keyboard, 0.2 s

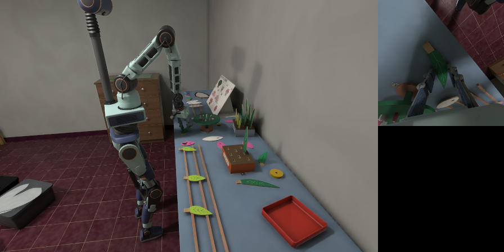R -53 616 1252, 15 94 31, -91 0 42, 38. Base. Camera 1460, -2 43 90, 100 4 0

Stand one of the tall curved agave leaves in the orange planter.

> r11 x7
